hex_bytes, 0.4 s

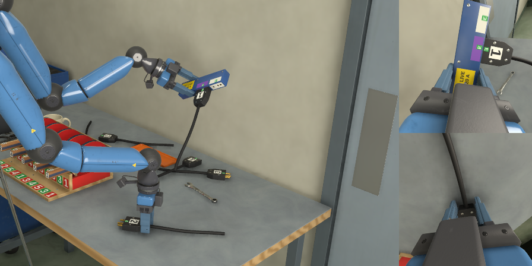R -110 942 1568, 0 100 1, -13 1 -99, 43. L 10 597 1955, 89 44 8, -21 56 -80, 56. Base. Camera 959, 2 37 93, 100 -6 0

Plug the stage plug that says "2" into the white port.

88271751F8647648CDA6772C67C7606079FC97E81C800800800
